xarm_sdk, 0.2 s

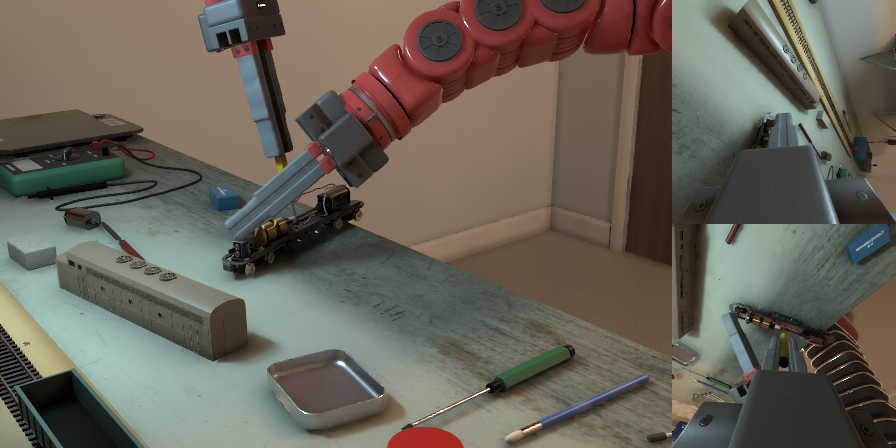R 580 -241 952, -10 23 -97, -83 -55 -5, 10. L 653 -186 899, 79 -22 -57, 44 -45 78, 0. Camera 991 447 1140, -54 -78 -32, -82 58 -3
right.set_servo_cartesian([579.6, -241.0, 952.1, -177.2, 14.1, -55.7])
right.set_gripper_position(105)
left.set_servo_cartesian([653.5, -185.9, 899.3, 126.1, -14.9, 63.5])
left.set_gripper_position(0)

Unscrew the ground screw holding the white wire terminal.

right.set_servo_cartesian([580.8, -242.9, 955.0, -177.1, 14.2, -55.8])
right.set_gripper_position(6)
left.set_servo_cartesian([653.4, -185.7, 897.8, 126.3, -14.9, 63.5])
